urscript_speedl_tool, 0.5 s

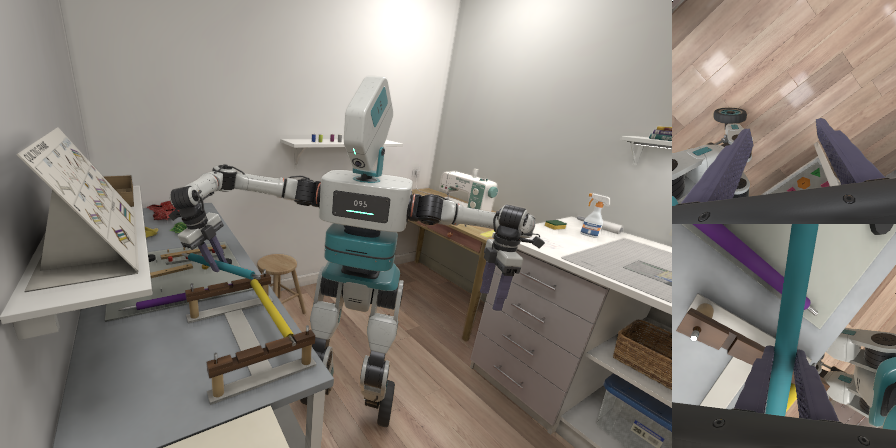R -351 546 1003, 27 94 22, 48 -33 81, 25. L 507 535 881, 0 100 0, 0 0 -100, 80. Base. Camera 709, 2 35 94, 100 -7 0

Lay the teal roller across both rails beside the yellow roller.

speedl(in_tool([-0.167, -0.038, -0.007, -0.16, -0.12, 0.66]), a=5) # right
rq_move(224) # right
speedl(in_tool([0.000, 0.000, 0.000, 0.00, 0.00, 0.00]), a=5) # left
rq_move(95) # left
set_base([0.000, 0.000, 0.000])
